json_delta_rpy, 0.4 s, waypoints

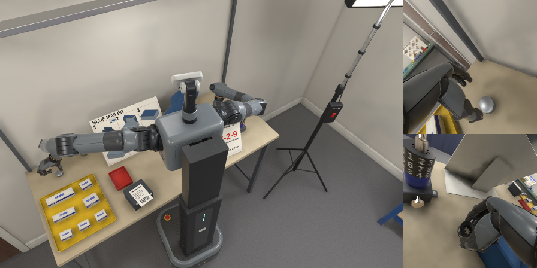R 389 -388 905, 0 -1 -100, -80 60 -1, 36, tips 17 17 124, 26 69 125, 6 68 124, -13 40 58. L 402 683 923, 0 0 -100, -20 -98 0, 71, tips 17 -3 124, 28 -90 125, 6 -90 125, -13 -40 66. Base. Camera -695 363 2290, 56 -32 -76, -44 -89 5

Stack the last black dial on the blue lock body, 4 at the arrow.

{"right": {"position": {"x": -21.2, "y": -21.3, "z": 85.6}, "rotation": {"roll": 0.7, "pitch": -0.4, "yaw": -40.8}, "grip": 0.21, "thumb": {"thumb_x": 2.0, "thumb_y": 19.1, "thumb_z": -3.0}, "index": {"index_x": -1.0, "index_y": -9.0, "index_z": -3.0}, "middle": {"middle_x": 0.0, "middle_y": -9.0, "middle_z": -2.9}, "ring": {"ring_x": -0.1, "ring_y": 2.7, "ring_z": -2.2}}, "left": {"position": {"x": -0.7, "y": -0.2, "z": 0.5}, "thumb": {"thumb_x": 0.1, "thumb_y": 0.6, "thumb_z": -0.3}, "index": {"index_x": -0.2, "index_y": -0.2, "index_z": -0.5}, "middle": {"middle_x": 0.0, "middle_y": -0.2, "middle_z": 0.0}, "ring": {"ring_x": 0.0, "ring_y": 0.0, "ring_z": 0.1}}, "base": {"forward": 0.0, "left": -0.1, "turn_left": 0.0}}
